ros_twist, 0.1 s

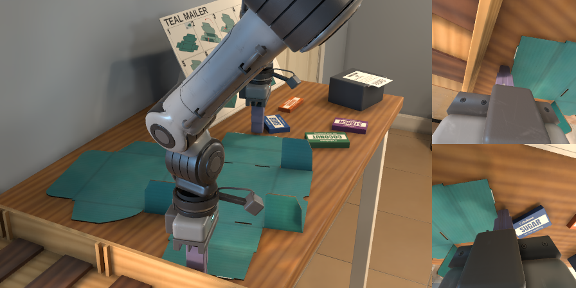R 359 -300 868, 0 0 -100, -4 -100 0, 0. L 385 289 867, 0 0 -100, -4 -100 0, 0. Base. Camera 220 1016 1457, 17 -89 -43, -98 -18 0

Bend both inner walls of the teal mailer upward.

right_twist: {linear: {x: 0.000, y: -0.001, z: -0.011}, angular: {x: 0.00, y: 0.00, z: 0.00}}
right_gripper: {position: 0.005}
left_twist: {linear: {x: -0.001, y: 0.001, z: -0.008}, angular: {x: 0.00, y: 0.00, z: 0.00}}
left_gripper: {position: 0.001}
cmd_vel: {linear: {x: 0.000, y: 0.000}, angular: {z: 0.00}}
